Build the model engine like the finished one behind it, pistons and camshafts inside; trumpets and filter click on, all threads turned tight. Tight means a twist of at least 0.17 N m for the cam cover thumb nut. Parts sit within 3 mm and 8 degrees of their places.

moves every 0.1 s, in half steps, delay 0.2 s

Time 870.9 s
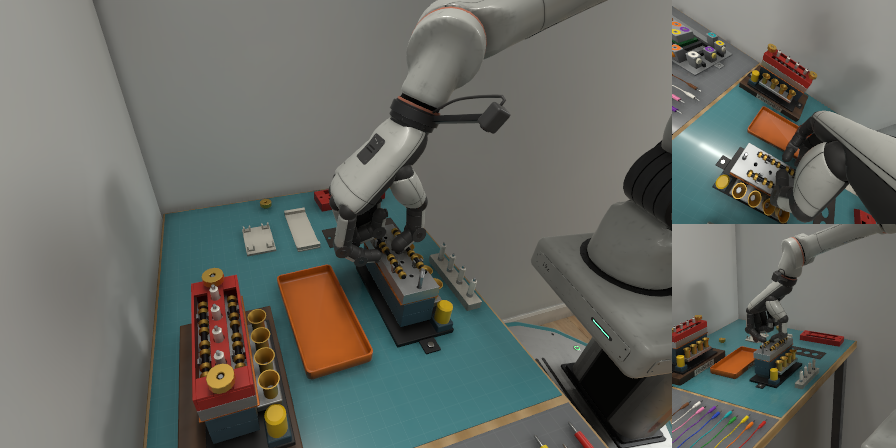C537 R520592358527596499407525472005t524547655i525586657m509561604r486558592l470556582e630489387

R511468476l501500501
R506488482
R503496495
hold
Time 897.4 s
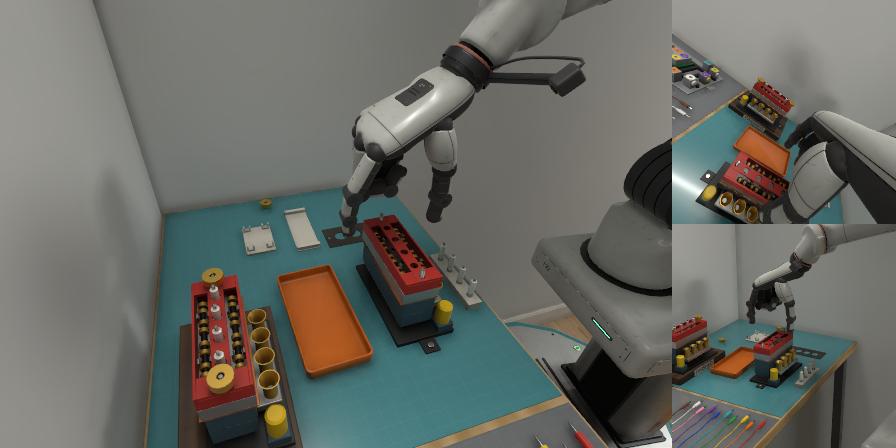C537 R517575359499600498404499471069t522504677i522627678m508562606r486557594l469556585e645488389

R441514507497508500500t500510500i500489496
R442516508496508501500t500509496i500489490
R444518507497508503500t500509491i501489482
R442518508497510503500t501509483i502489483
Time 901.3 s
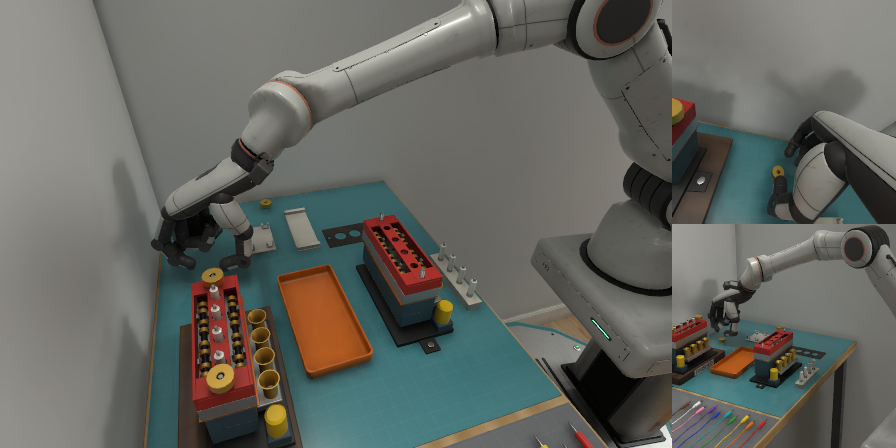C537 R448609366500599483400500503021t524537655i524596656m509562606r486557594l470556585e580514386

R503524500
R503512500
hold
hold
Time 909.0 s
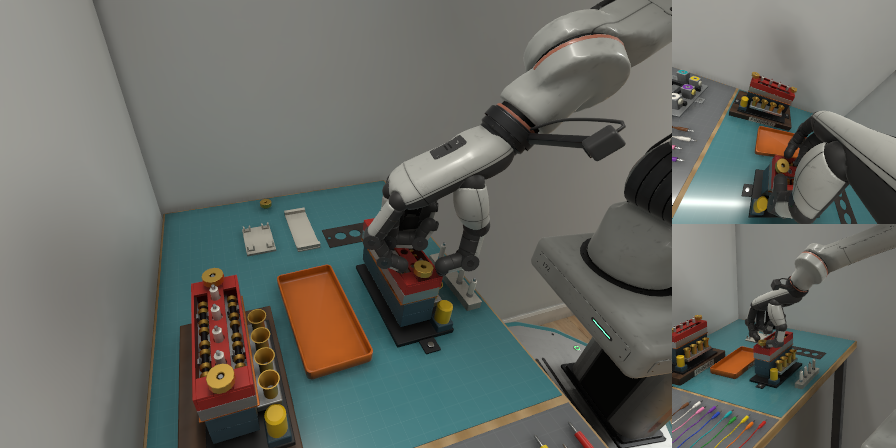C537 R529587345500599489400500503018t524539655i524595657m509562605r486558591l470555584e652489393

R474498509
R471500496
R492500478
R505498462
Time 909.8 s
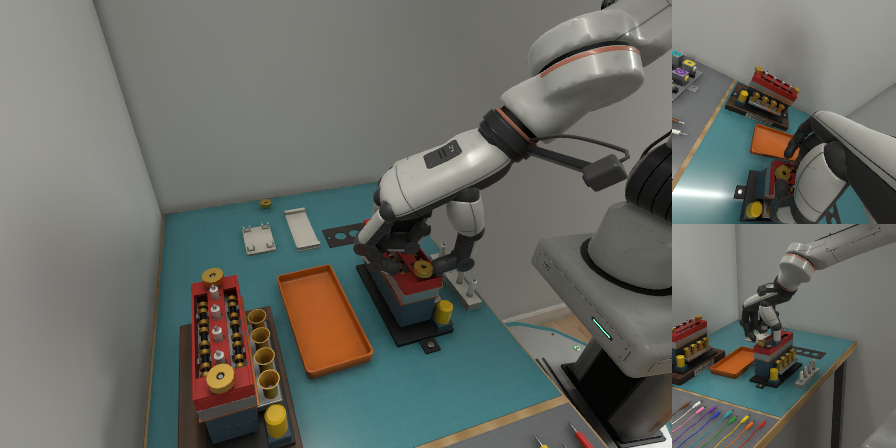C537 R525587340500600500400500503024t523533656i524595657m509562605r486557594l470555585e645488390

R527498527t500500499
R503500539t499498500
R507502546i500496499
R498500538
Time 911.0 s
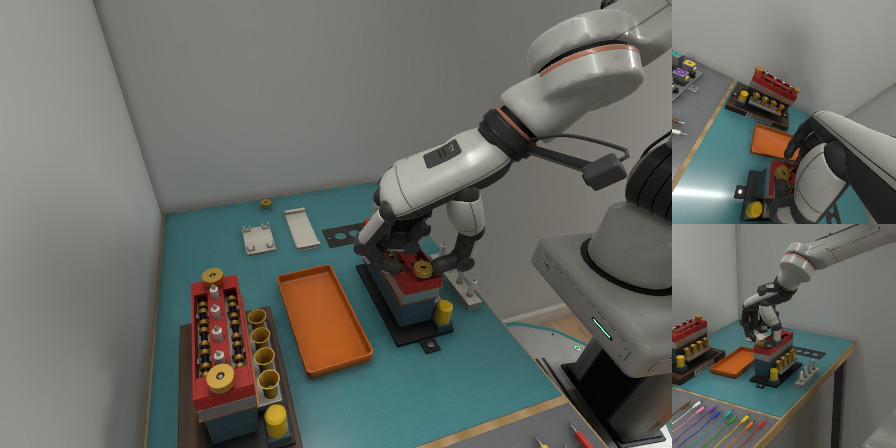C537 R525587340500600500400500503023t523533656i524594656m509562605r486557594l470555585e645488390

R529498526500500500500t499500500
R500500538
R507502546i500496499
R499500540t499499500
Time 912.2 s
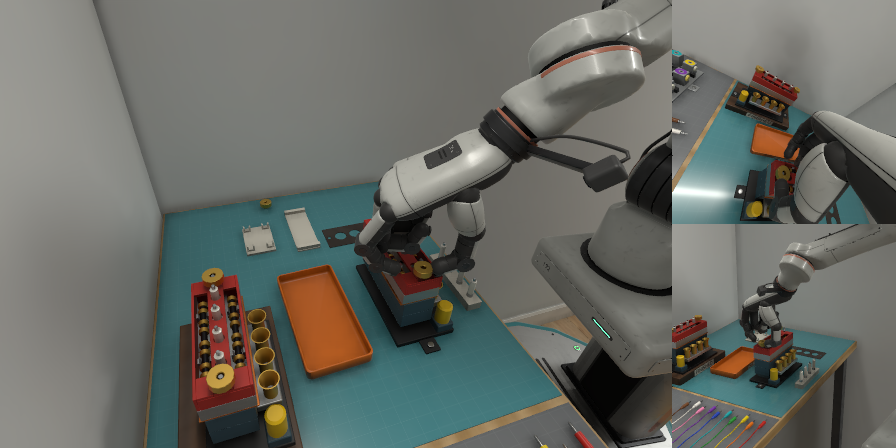C537 R525587341501600500400501503023t523534656i524594656m509562605r486557594l470555585e645488390

R529498526t499500500
R503500539t498498500
R507502546
R499500540i500495499
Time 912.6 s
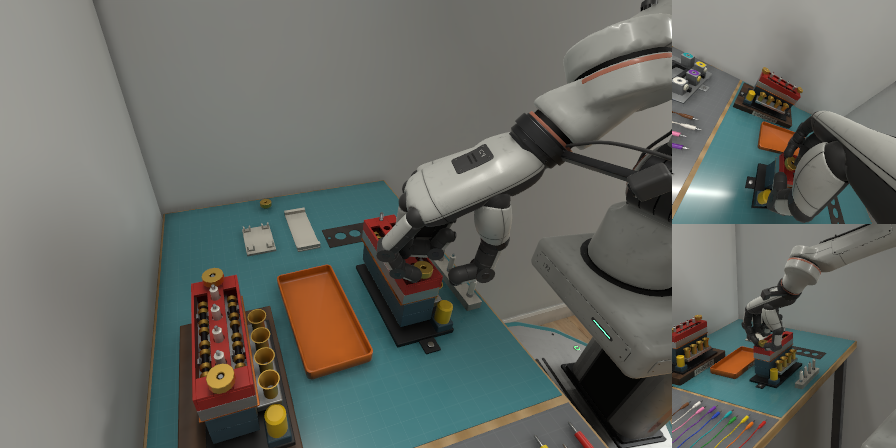C537 R532587341500600500400500503018t525541655i524597657m509562605r486557594l470555585e651489393

R459500523i500494498
R443500500i500497499
R474500477i500499500
R499498464i500501500
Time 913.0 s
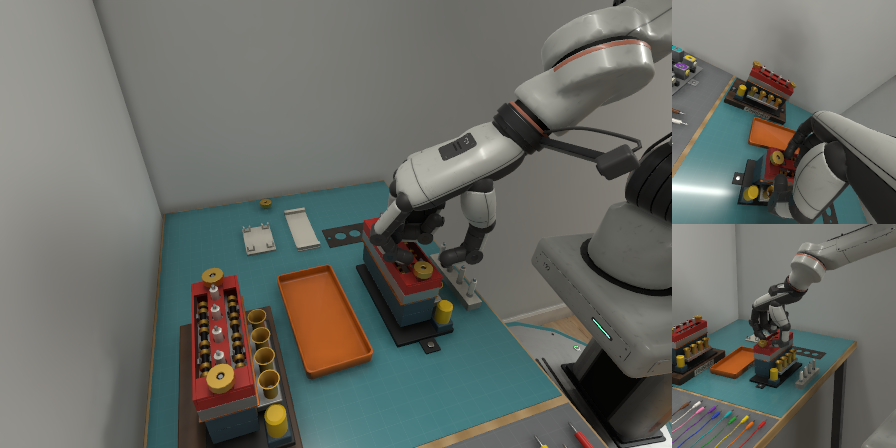C537 R527587348501600500400501503017t524539655i524593656m509562605r486557594l470555585e647488391

R494496458
R502498462t505506499
R539498478t505509497
R557498503t503506498
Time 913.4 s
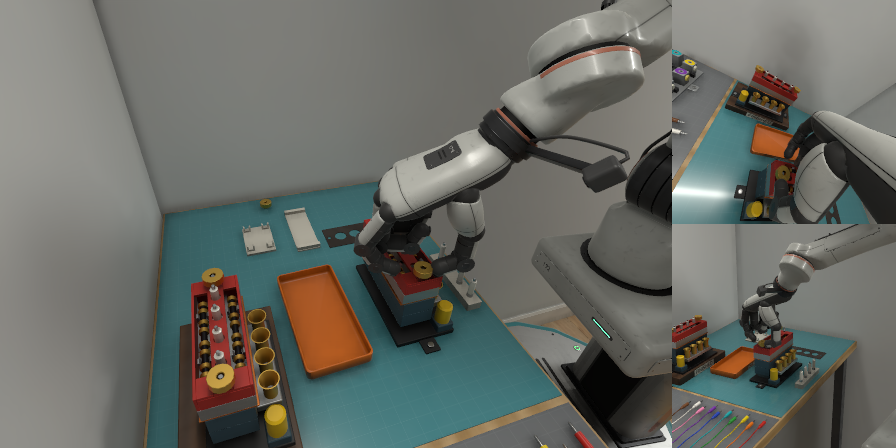C537 R525587340501600500400501503023t523533656i524594656m509562605r486557594l470555585e645488390

R527498527t500501500
R503500539t499499501
R508502548t498498501i500496499
R499500540i500495499
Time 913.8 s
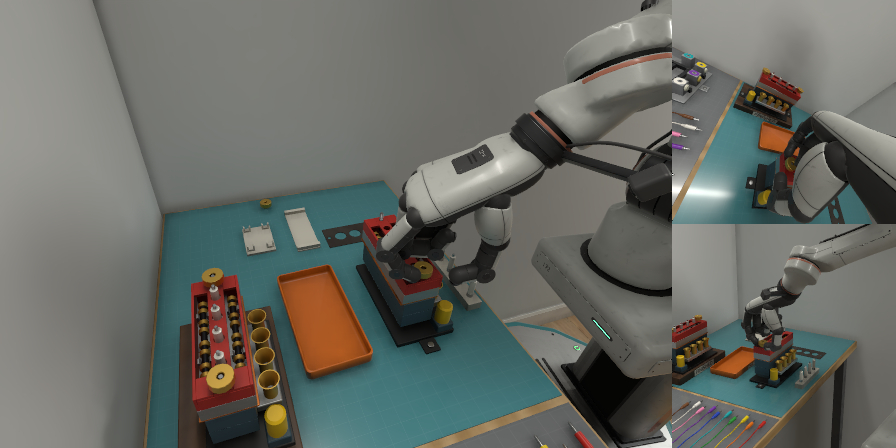C537 R532587342500600500400500503017t526541654i524597657m509562605r486557594l470555585e651489393

R459500523i500494499
R443500500
R473500476i499500500
R499498464i500501500
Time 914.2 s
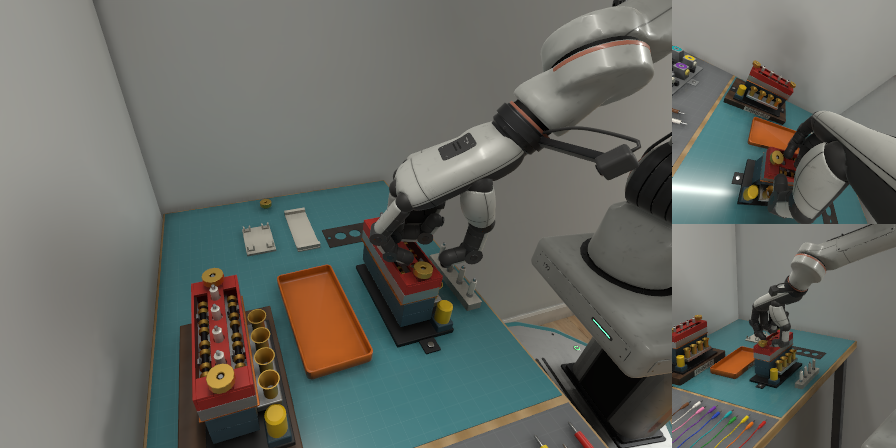C537 R527587348501600500400501503017t524539655i524593656m509562605r486557594l470555585e648488391

R496496457t504503499
R502496462t506506498
R540498480t505509497
R557498503t502506498
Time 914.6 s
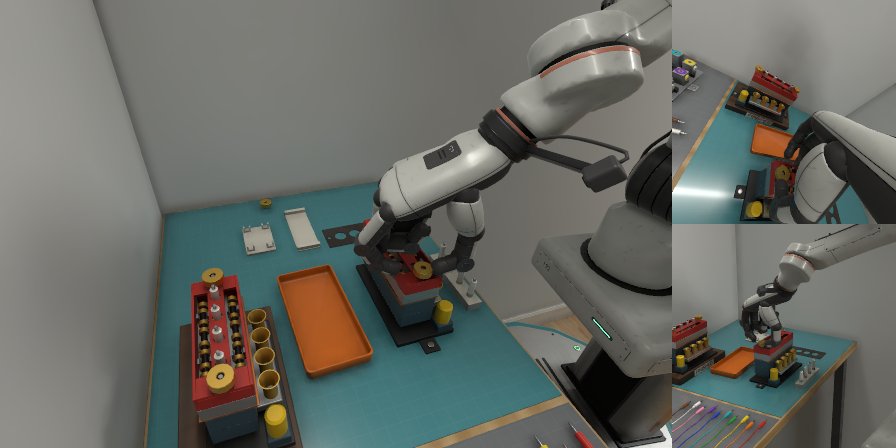C537 R525587340501600500400501503023t523534656i524594656m509562605r486557594l470555585e645488390

R529498526t499500500
R500500538
R508502548t499498501i500496499
R509500539i500495499
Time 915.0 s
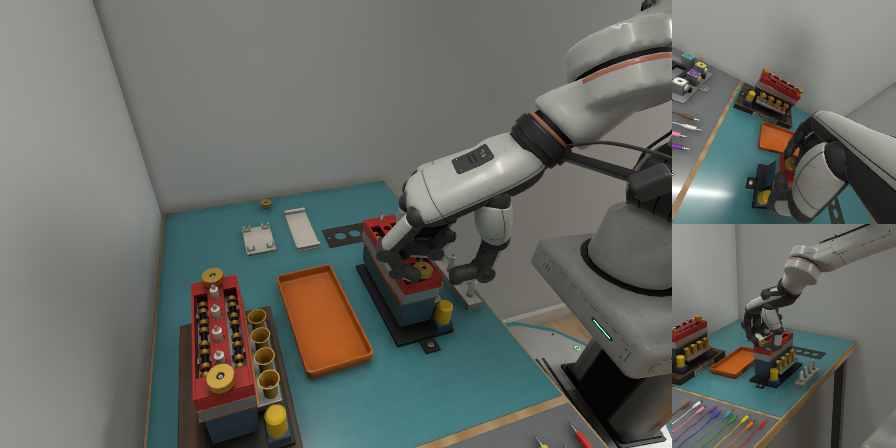C537 R532587341500600500400500503018t525541654i524598657m509562605r486557594l470555585e651489393

R486500521i500494498
R472500507i500496498
R481500502i500499500
Ri500501500
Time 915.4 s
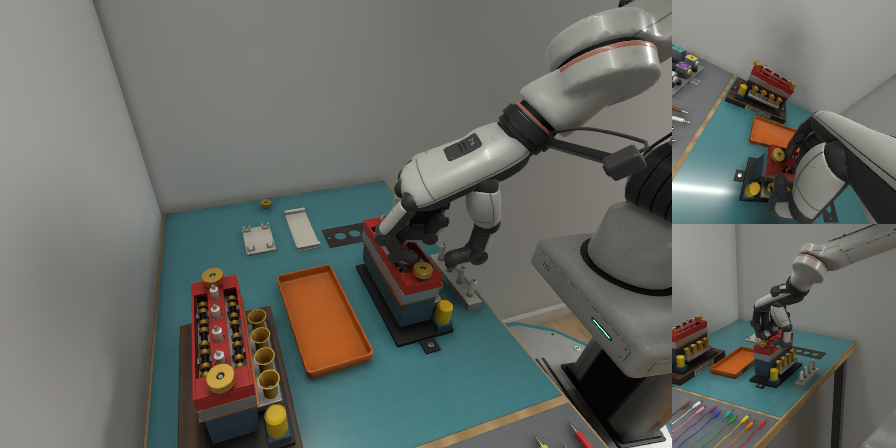C537 R530587348501600500400501503017t525539655i524593656m509562605r486557594l470555585e651489393

R501498502i500501501
hold
R491498502
R473498502
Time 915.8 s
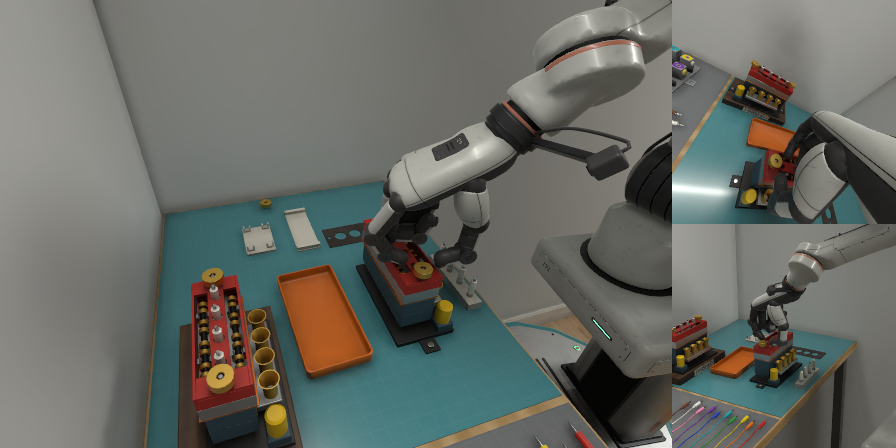C537 R529587348501600500400501503017t524539655i524594657m509562605r486557594l470555585e651489392

R472500494
R492500478
R504498463
R496498454
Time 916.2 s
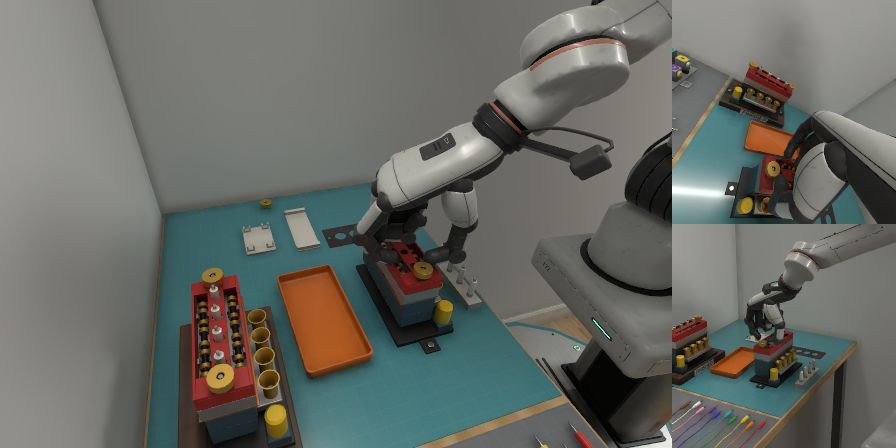C537 R525587347501600500400501503019t522537655i524594657m509562605r486557594l470555585e647488391

R504500461t505506499
R539500478t504509498
R557498503
R529496526t499500500
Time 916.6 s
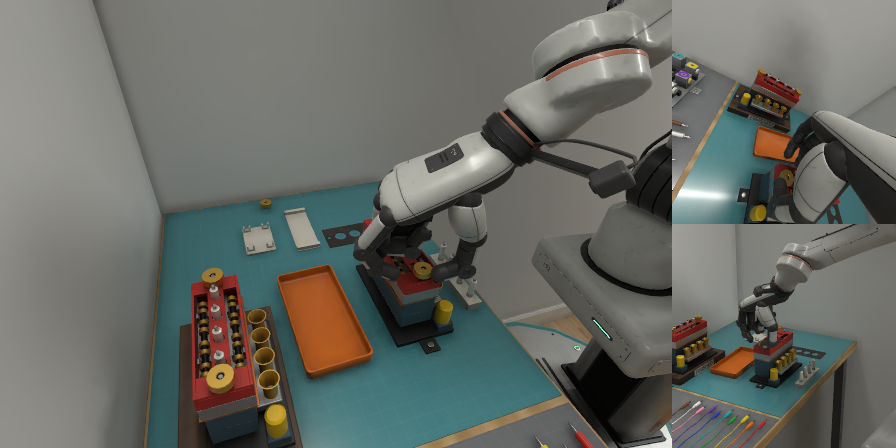C537 R527587339500600500400500503018t525539655i524594657m509562605r486557594l470555585e647488391

R502500540
R506502549t499498500i500496498
R499500540i500495498
R460500520t500499500
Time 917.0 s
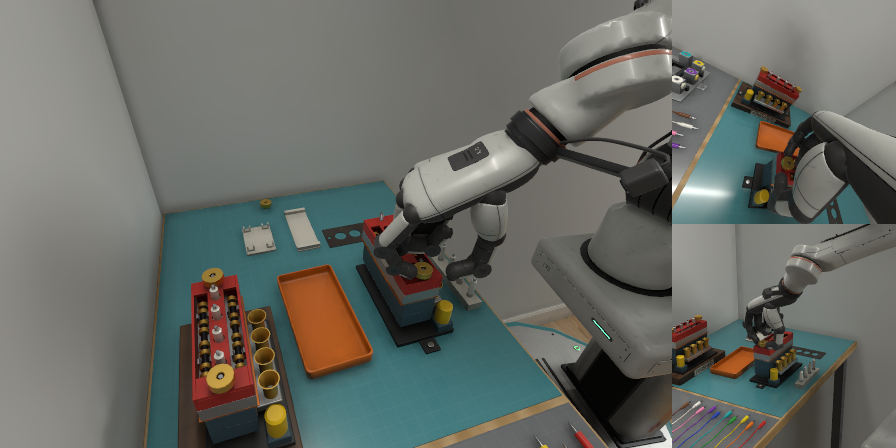C537 R532587344500600500400500503018t524540654i524598658m509562605r486557594l470555585e653489394

R443500500
R474500477i499500500
R499498464i500501500
R495496455t504504500
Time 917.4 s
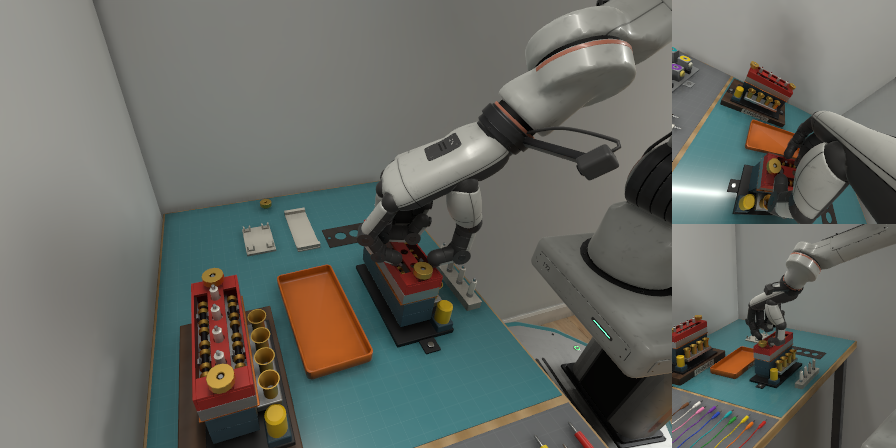C537 R525587347501600500400501503020t522537655i524593656m509562605r486557594l470555585e647488390

R502498462
R540500480t504509499
R557500503
R529498526t499500500
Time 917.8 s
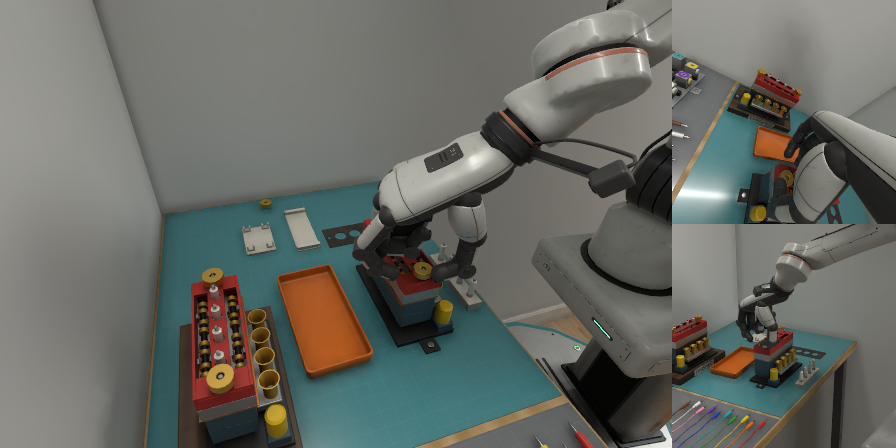C537 R527587339501600500400501503018t524539655i524594656m509562605r486557594l470555585e647488391

R502498540t499498500
R508502548i500496499
R499500540i500495499
R458500521i500494499
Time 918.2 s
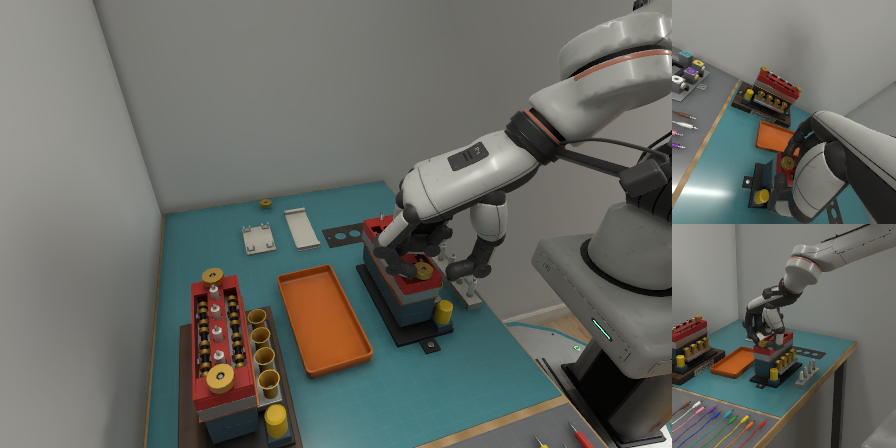C537 R532587343500600500400500503018t525540655i524598657m509562605r486557594l470555585e651489393

R443500500
R472500479i499500500
R499498464i500501500
R495496455
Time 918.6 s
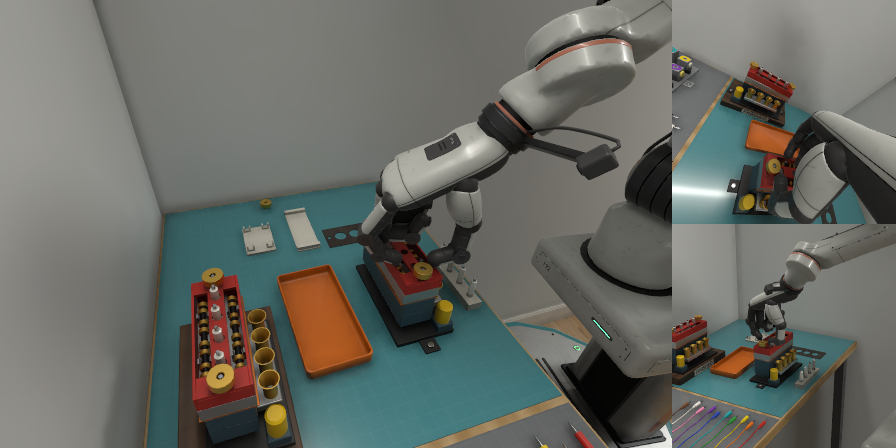C537 R525587347502600500400502503020t523537655i524593656m509562605r486557594l470555585e647488390

R502498462t505506499
R540500480t504509498
R557500503t502506499
R529498526t500501500
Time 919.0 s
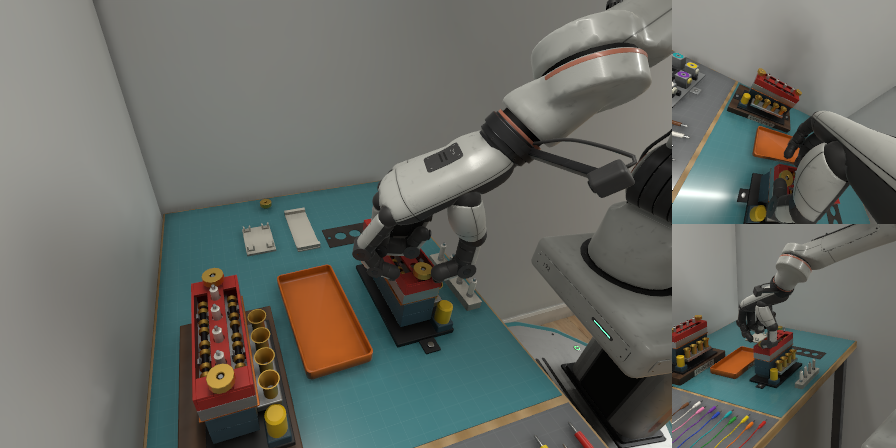C537 R526587339501600500400501503018t525538655i524594656m509562605r486557594l470555585e647488391

R503498539t499498500
R508502548
R498500538i500495498
R458500521i500494498
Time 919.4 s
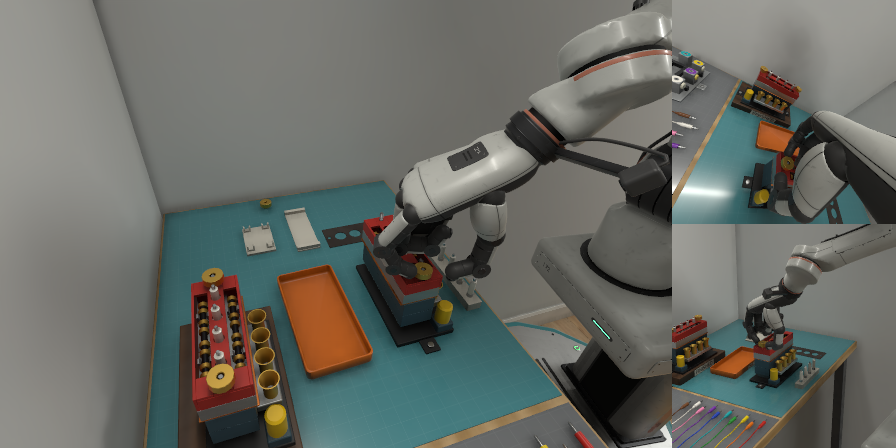C537 R532587344500600500400500503019t525540654i524598657m509562605r486557594l470555585e653489394

R443500500
R474500477i500500501
R499498464
R493498457t504504500
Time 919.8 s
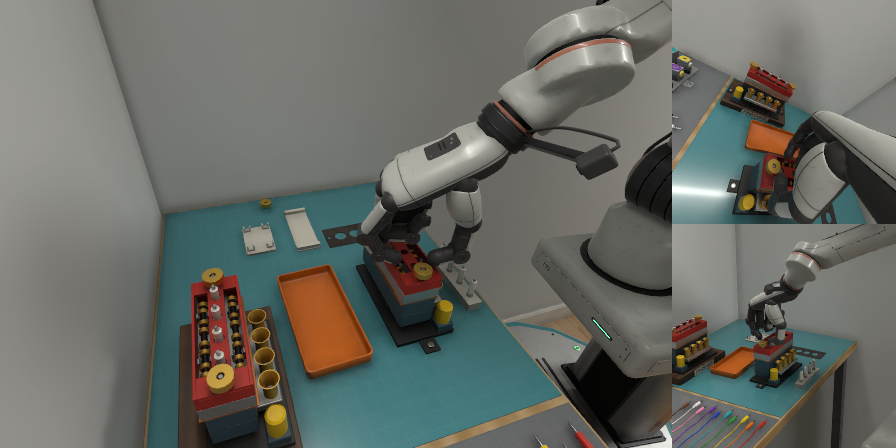C537 R525587347502600500400502503020t522536655i524593656m509562605r486557594l470555585e647488390

R504498461t505506500
R540500480t505509499
R557500503t502506499
R529498526t499500500
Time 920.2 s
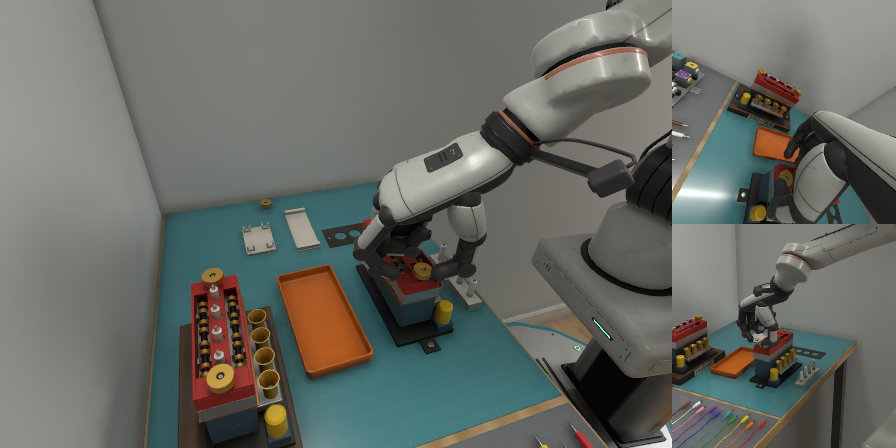C537 R527587339501600500400501503018t524538655i524594657m509562605r486557594l470555585e647488391

R503498539
R508502551t499498500i499497498
R507502541
R486502521i501494498
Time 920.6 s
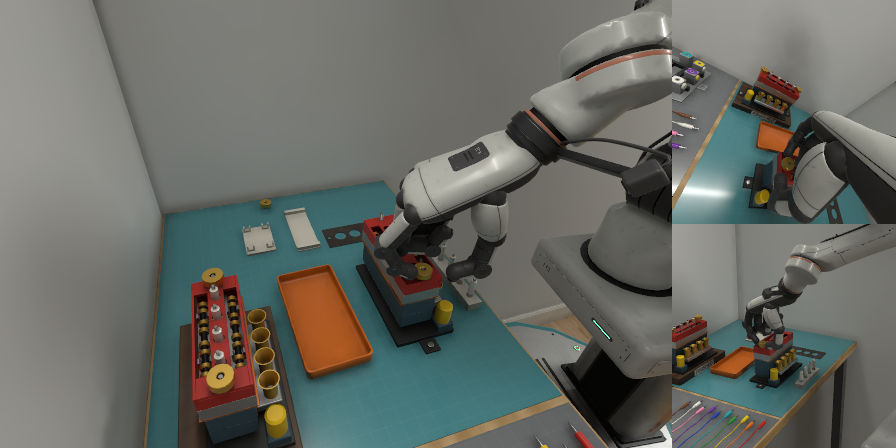C537 R532587344500600500400500503019t524540655i524598658m509562605r486557594l470555585e653489394

R472500507
R481500502i500499500
Ri500501501
hold
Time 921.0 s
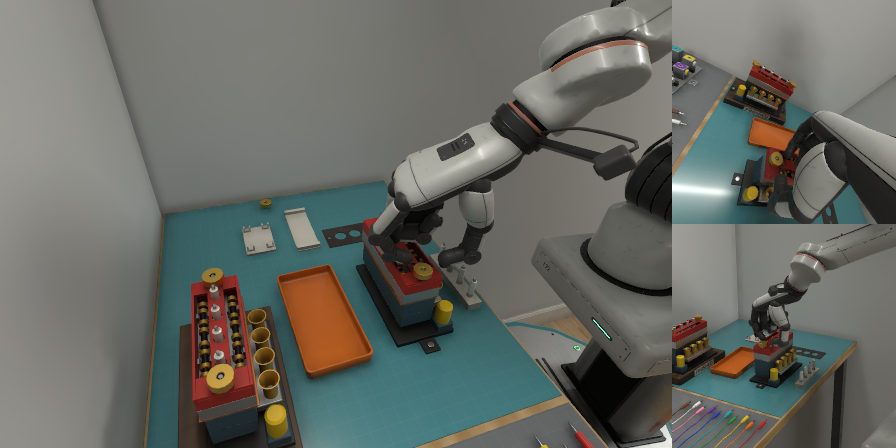C537 R529587348501600500400501503017t524539655i525593656m509562605r486557594l470555585e651489392

R501498502i500501500
R500498497500492500500
R500498490500472500500
R499498483500458500500
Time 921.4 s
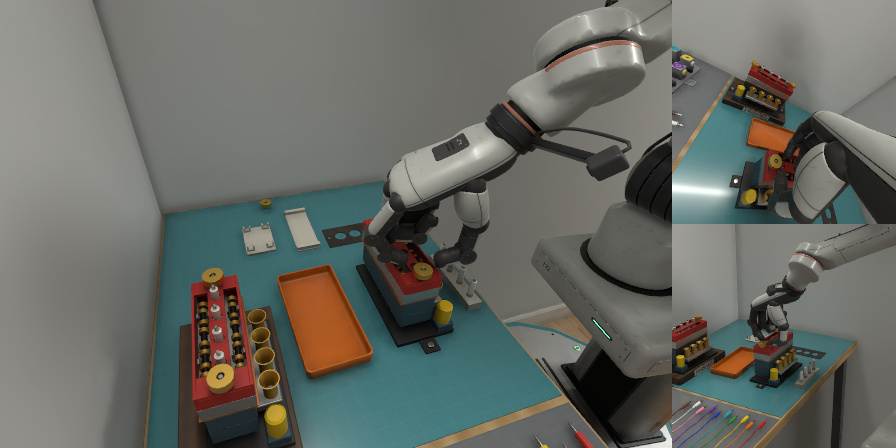C537 R529587348501600500400501502017t524540655i525594657m509562605r486557594l470555585e651489392

R499498483500458500500
R499498486498464501500
hold
R499498498
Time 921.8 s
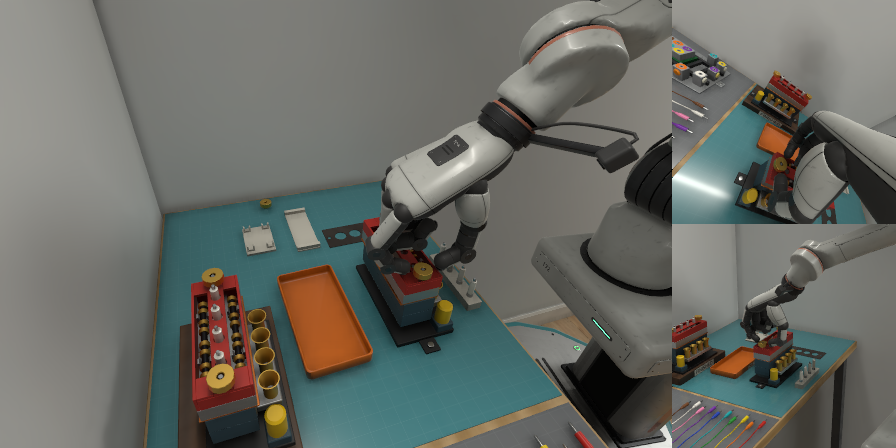C537 R529587344501600501403501474017t524540655i525594656m509562605r486557594l470555585e650488391

hold
R501498502500498500500
hold
hold
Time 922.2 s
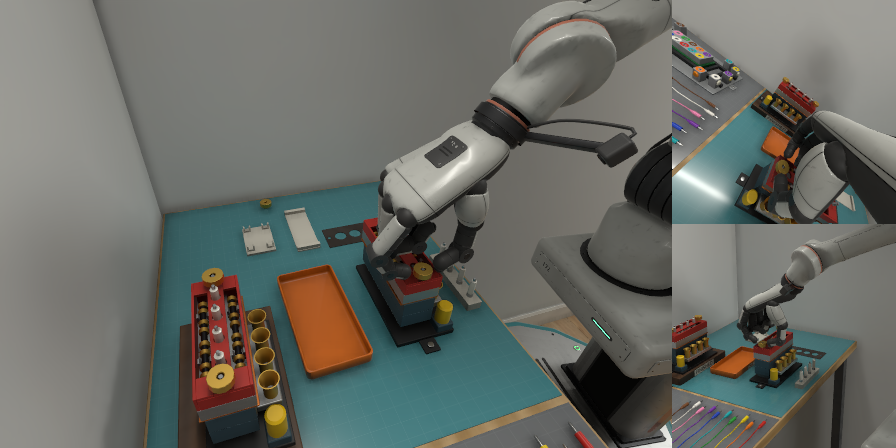C537 R528587343500600500405501469017t524540655i525594656m509562605r486557594l470555585e650488391

Rt500504500i500496500
Rt500505500i500495500
Ri500495500
Rt500502500i501495500
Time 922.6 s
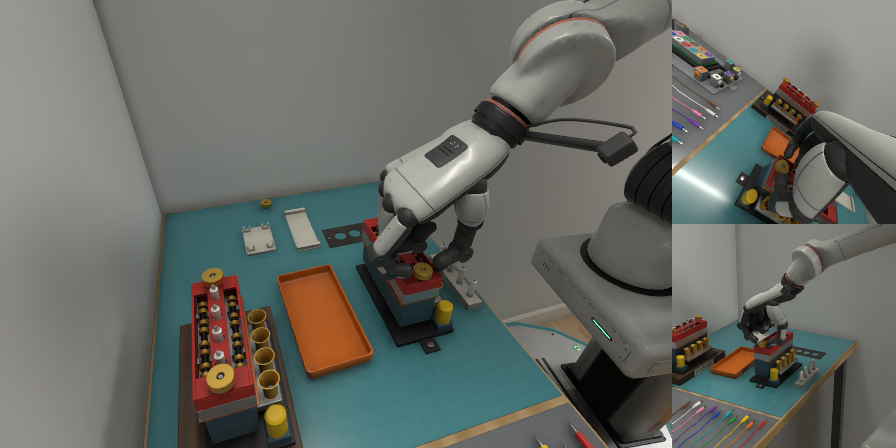C537 R529587343500600501405501469013t524543655i525591657m509562605r486557594l470555585e650488391

Rt500501500i501495500
Rt500502500i501495500
Rt500500499i500497499
Rt501512494i502488493m500500497r500500497l500500497
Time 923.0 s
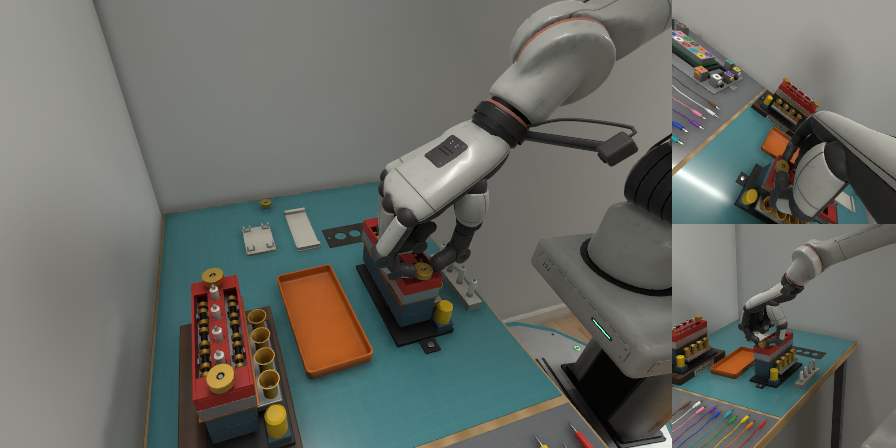C537 R528587343500600500405501469008t524545655i525586657m509562605r486557594l470555585e650488391

Rt503522489i504478487m500500495r500500496l501500496
R501500502t503526487i505475485r500500496
R501500502500506500500m500500495r500500496l501501496
R501500502500522500500t504528486i506473484m500500496r500500496
R503500500500534500500m500500496r500501496l501501497
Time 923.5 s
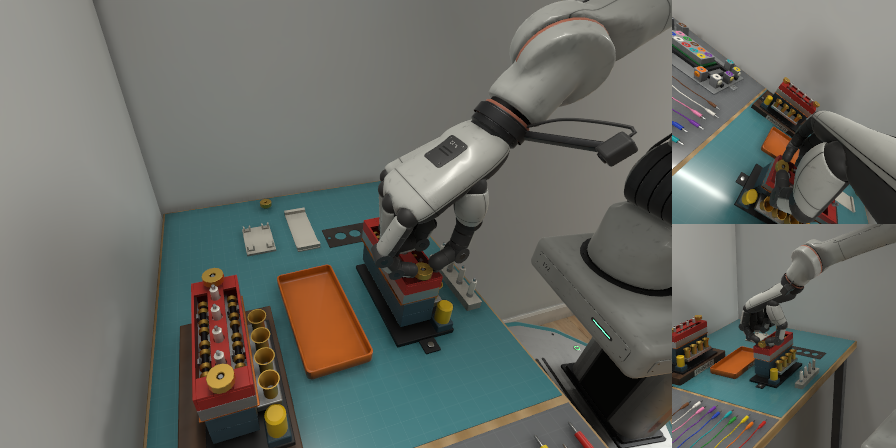C537 R528587343501600501404501470006t524546654i525585656m509562599r486557589l470556580e650488391

R503502500500538500500m500500496r500501496l500501497
R501502502500538500500m500500496r500501496l500501497
R501502502500538500500m500500496r500501496l500501497
R501502502500538500500m500501496l500501497
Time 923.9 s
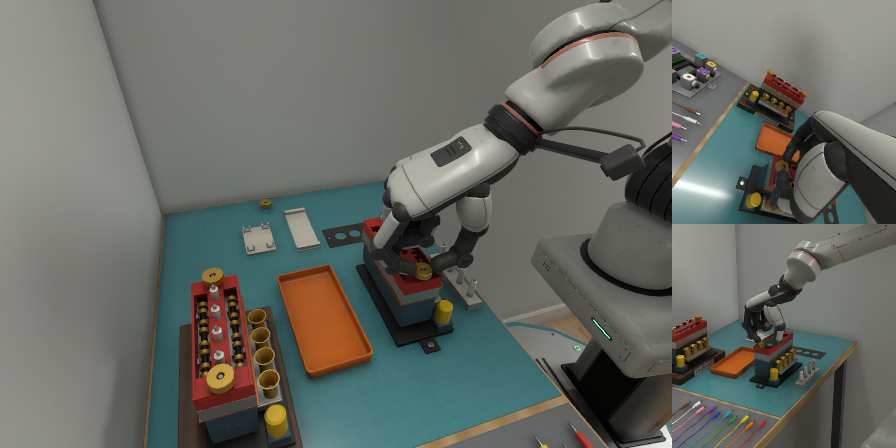C537 R529587343501600500400501497006t524546654i525585657m509562594r486558584l470557576e649488392

R501502502500538500500r499502498
R503502500500536500500m500502498r499502498l500501498
R503502500502538499500
R503502500502538499500
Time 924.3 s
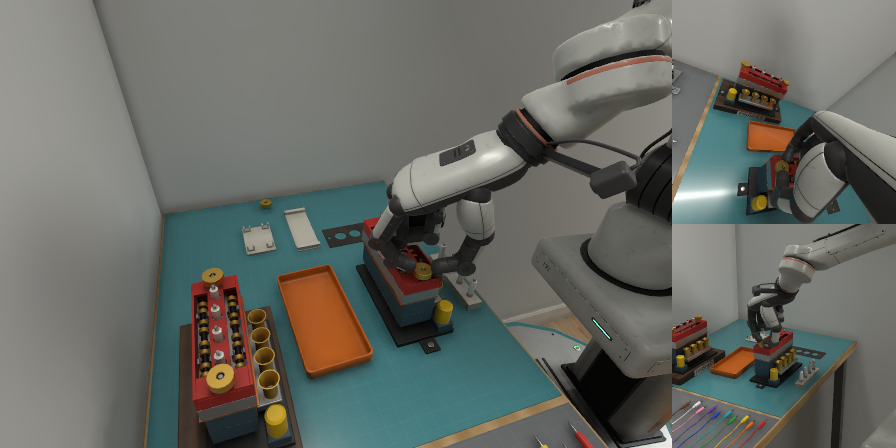C537 R529587343500600499403500526007t524546654i525585657m509564590r486560580l469559573e646488391

R503502500502538499500
R503502500500538497500
R503502500500538497500
R503502500500536500500
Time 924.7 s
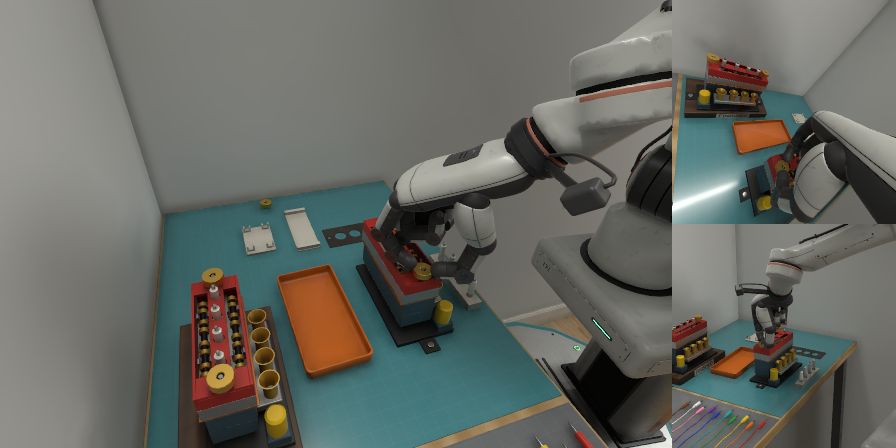C537 R529586343500600500415500553007t523546654i525585657m509564589r486560580l469559572e640488387

R503502500500538500500
R503502500500538497500
R503502500500538497500
R503502500500538497500
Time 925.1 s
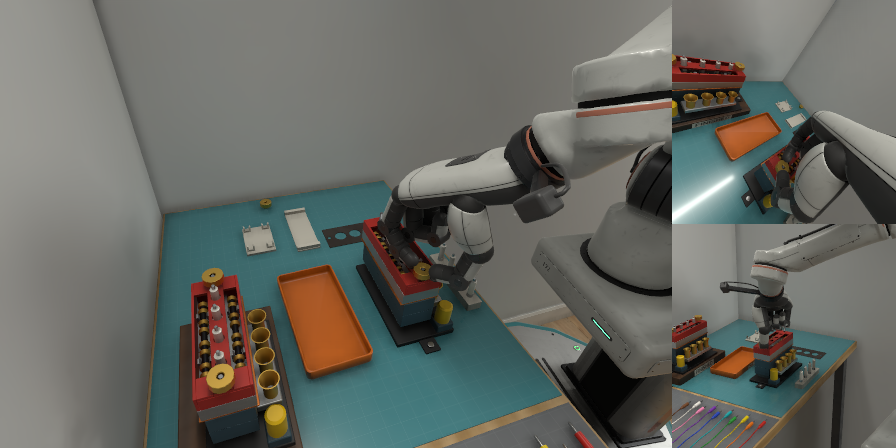C537 R529586343500600500433500575007t523547654i525585657m509564589r486560580l469559572e633489382

R503504500500538497500
R503504500499538498500
R503504500499538498500
R503504500500538497500
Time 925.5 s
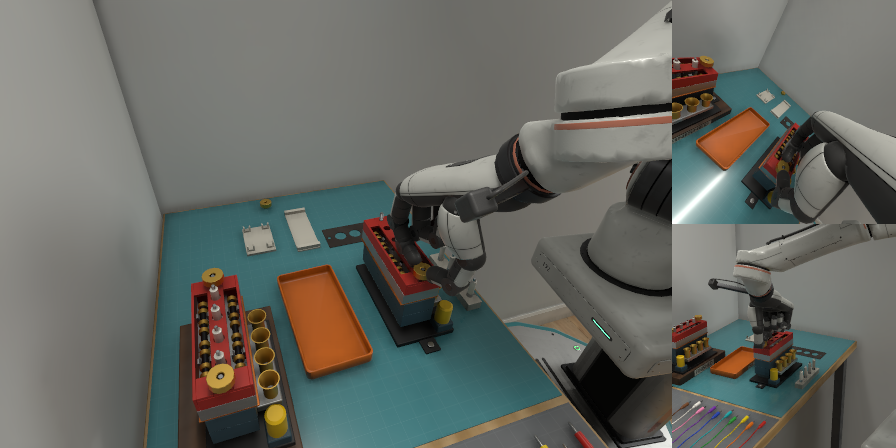C537 R529586343500600500458500591007t522547654i525585657m509564589r486560580l469559572e626491376

R503504500500538497500
R504504499499538498500
R504504499499538498500
R504504499500538497500
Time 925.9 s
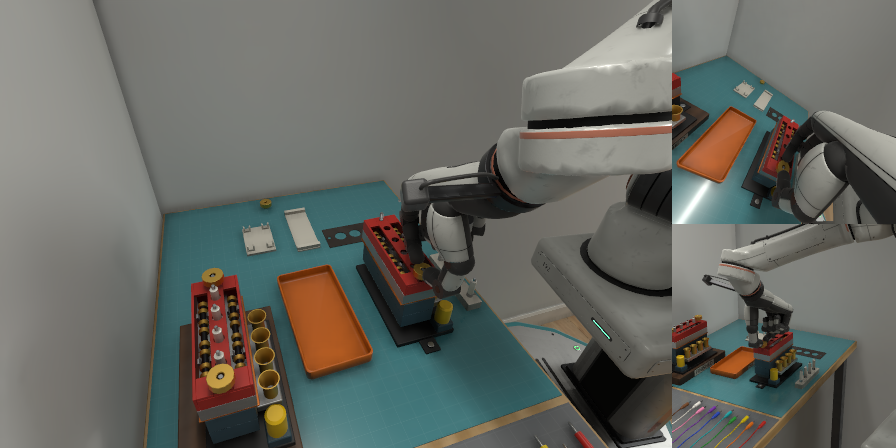C537 R529586343500600500486500599007t521547654i525585657m509564589r486560580l469559572e619493371

R504504499500538497500
R504504499499538498500
R504504499499540498500t509528485r500501499
R504504499499540498500
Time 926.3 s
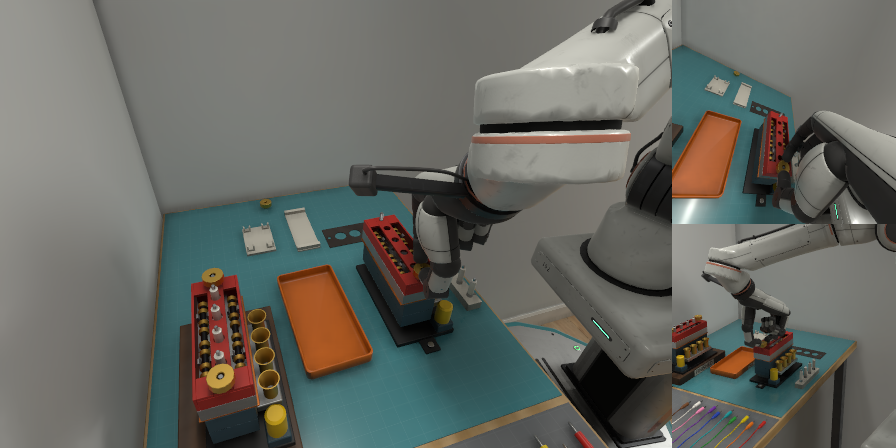C537 R529586343500600501514499599007t520547654i525585657m509564589r486560580l469559572e612496367

R504504499499540498500
R504504499499540498500
R504504499497540497500
R503504500497536497500
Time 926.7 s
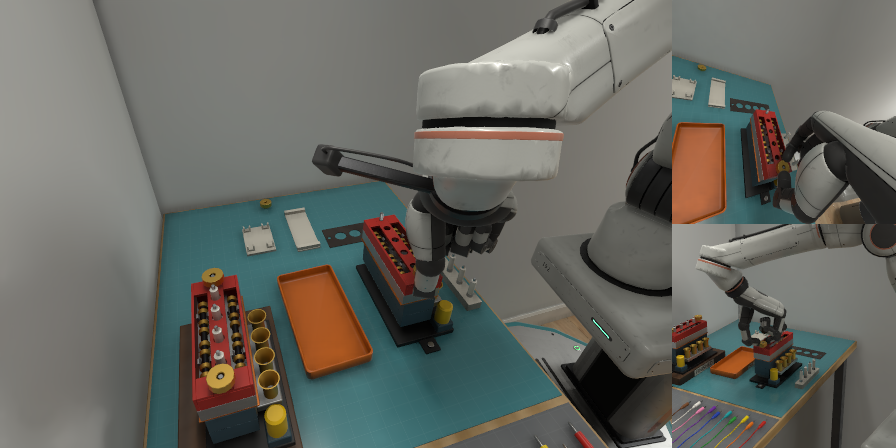C537 R529586343499600501542499591007t520547654i525585657m509564589r486561579l469559572e605500365

R503504500499526498500
R503504500499518498500
R503504500499514498500
R503504500499514498500
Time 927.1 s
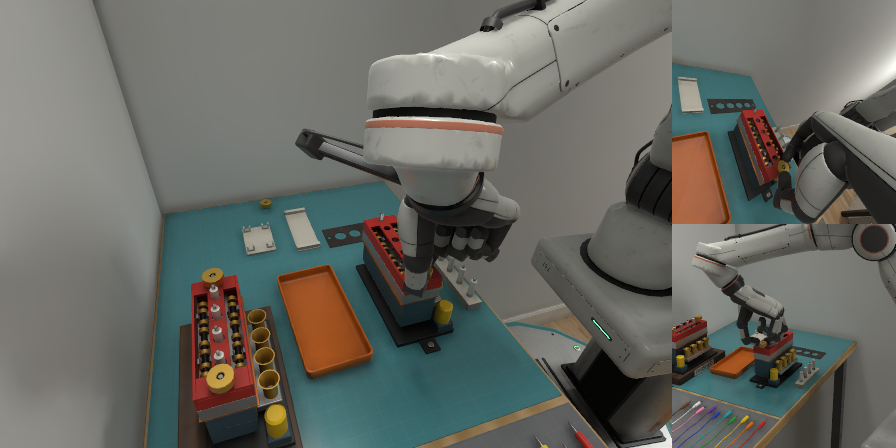C537 R530586342500600501559499581007t519547654i525585657m509564589r486561579l469559572e601502364

R503504500499514498500t512528485
R500504500497516500500
R500504500497516500500
R501504502499514498500
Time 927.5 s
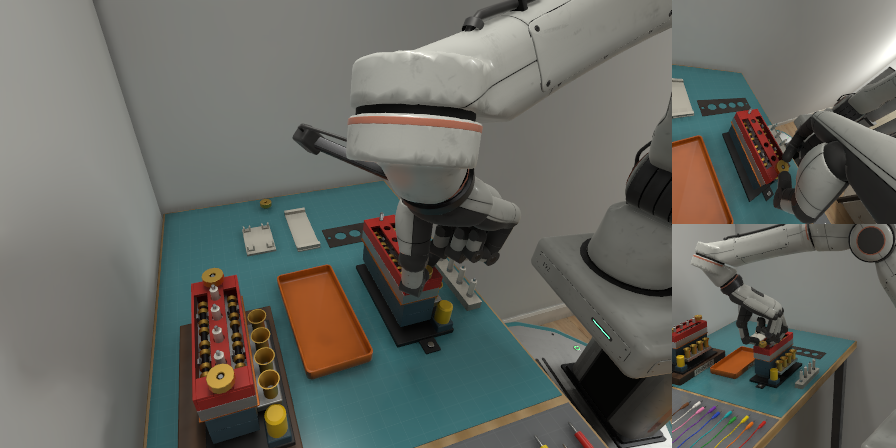C537 R530586342500600501566499575006t519547654i525585656m509564589r486561579l469559572e600503364

R500504500499514498500
R498504501499516498500
R500504503499514498500
R500504503500518500500t513528485i506475485
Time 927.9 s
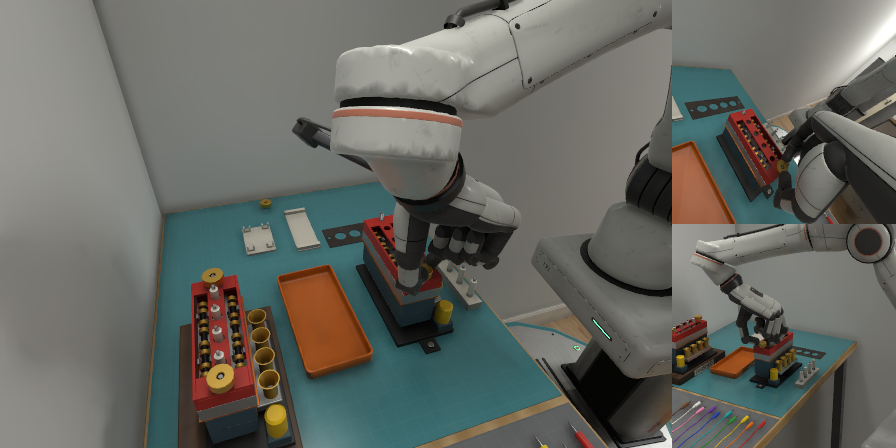C537 R530586342500600500573499568006t519547654i525585656m509564589r486561579l469559572e598504364

R497504503500528500500
R497504503499536498500
R497504505497540500500
R497504505497534500500
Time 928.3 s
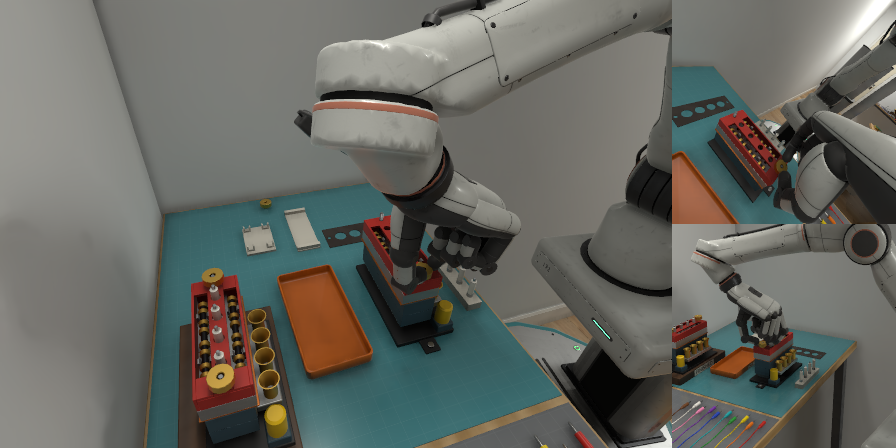C537 R530586341500600501585499553006t519547654i525584656m509564589r486561579l469559572e595505365

R497504505499518498500
R501498502500496500500t515529484
hold
hold
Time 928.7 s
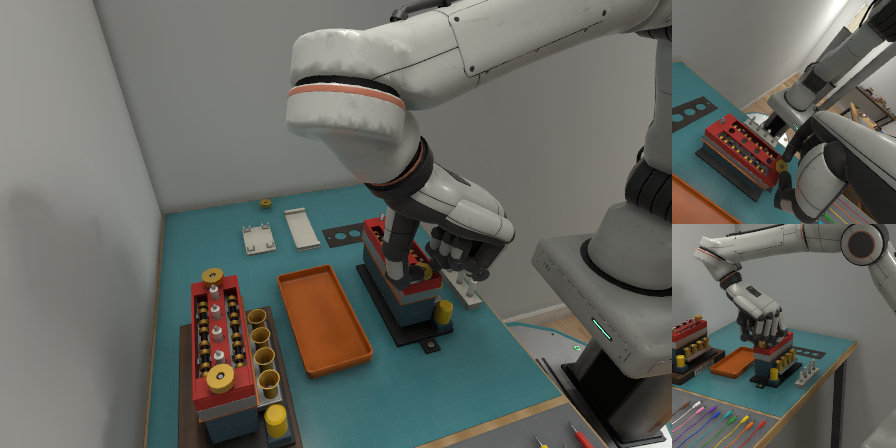C537 R530586341500600501590499543006t520547655i525584656m509564589r486561579l469559572e594506366

R498500507
hold
R501498502500500500500
hold
Ri505476486
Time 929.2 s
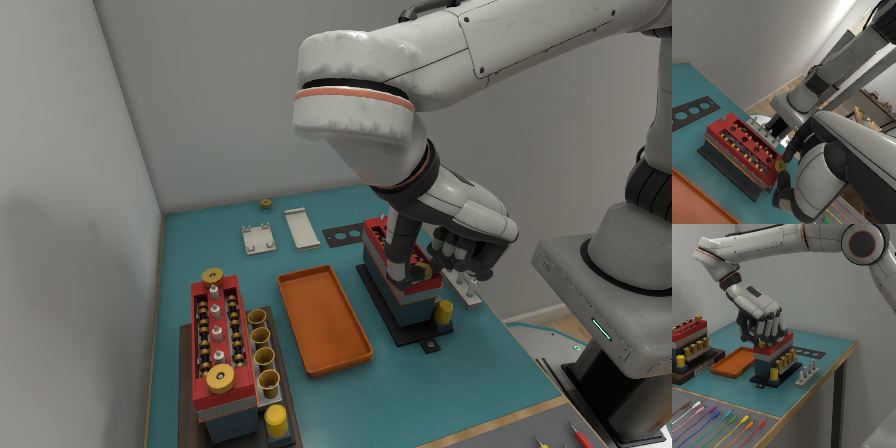C537 R530586341500600501589499545006t522547655i525584656m509564589r486561579l469559572e595506365

hold
R503498503500500500500
hold
hold
hold
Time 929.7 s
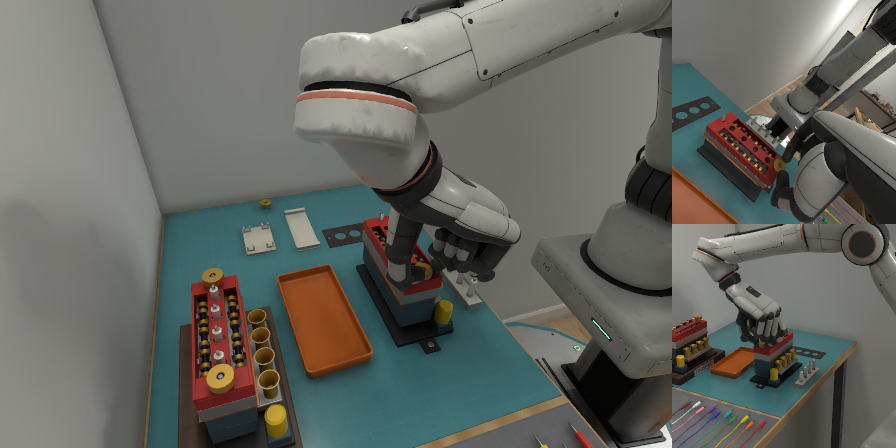C537 R531586340500600502589499546006t523546655i526583656m509564589r486561579l469559572e595506365

Rt511528484i504478487
R499498506t506514494i502489495
R496500508497506500500t499500500i499500500
R495500509t500499500i500501500
Rt501498500i500502500r501500500l499500500
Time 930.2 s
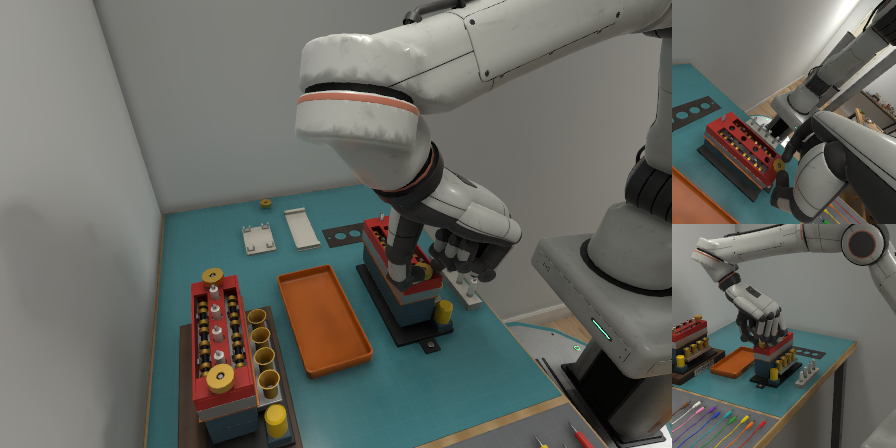C537 R531586340500600502589499546006t523546655i526583656m509564589r486561579l469559572e595506365

Rt501497500i500502500
R501500504t500496500i499503500
Rt500492500i498509500m500498507r499497504l502497503
Rt501495499m500499508r499497509l502496505
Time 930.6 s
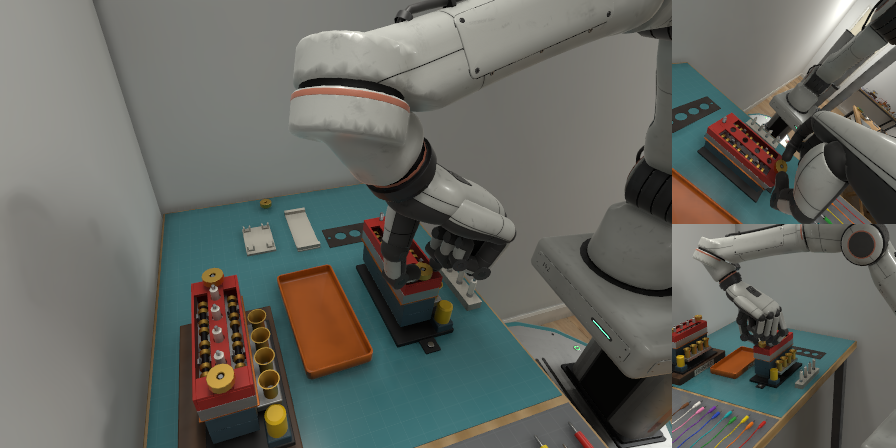C537 R530586341500600501590499544011t523543655i526587656m509564589r487561579l468559572e594506366

Rt501498499i499505500m500500508r499498507l501499506
Rt501501500m500500508l501499505
Rm500499507r500500503
Rm500499505r500500503l501500502
